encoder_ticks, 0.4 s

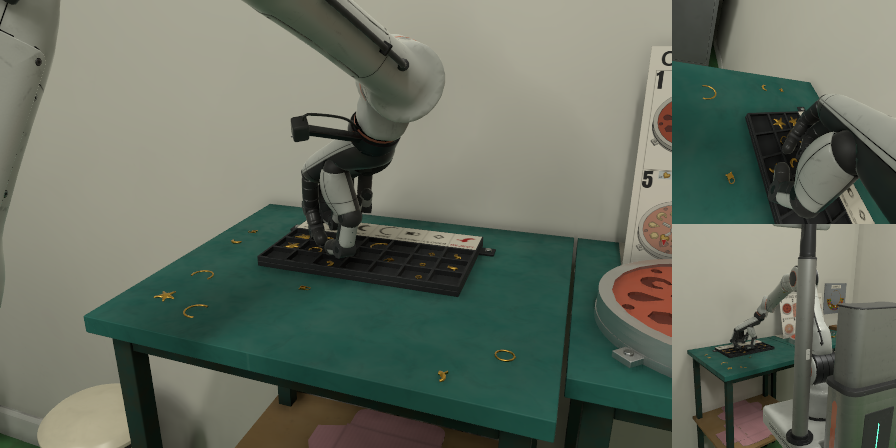R joints 3 20 96 26 64 -101, 648 102 876, -4 4 -100, 53 85 1, 6, tips 24 47 154, 25 87 156, 9 62 105, -14 57 94, -31 56 85. Torso joints 374. Base. Camera 16 -345 1198, 78 53 -34, 56 -83 -2
2087,2279,3142,2344,2772,901,6,24,47,154,25,87,156,9,62,105,-14,57,94,-31,56,85,374,0,0,2048

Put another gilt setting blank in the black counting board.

2093,2350,3041,2187,3073,559,6,24,47,154,25,86,156,9,62,105,-14,57,94,-30,55,84,374,0,0,2048
